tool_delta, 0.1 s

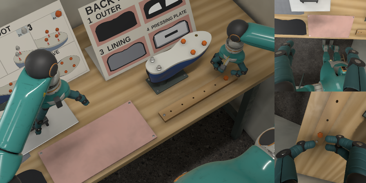R 281 1325 885, 0 100 0, -87 0 49, 21, tips 0 -20 130, 12 19 131, -12 19 131. L -246 1029 560, 0 100 0, 86 0 52, 126, tips 0 75 145, 12 -74 147, -12 -74 147. Base. Camera 1386, -3 85 52, 100 4 0

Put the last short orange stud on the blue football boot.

R500500501500500496501t500499500i500500500m500500500 L500500500
